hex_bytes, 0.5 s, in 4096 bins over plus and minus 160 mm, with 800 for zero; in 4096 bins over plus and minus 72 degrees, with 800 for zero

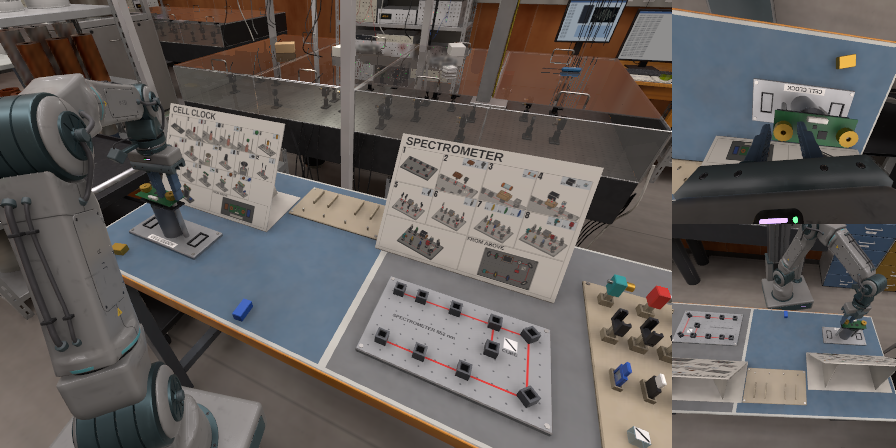R -421 442 687, 0 100 0, -97 0 24, 37. Base. Camera 595, -1 62 78, 100 1 0

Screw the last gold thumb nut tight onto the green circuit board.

800800800801800957D37800800800
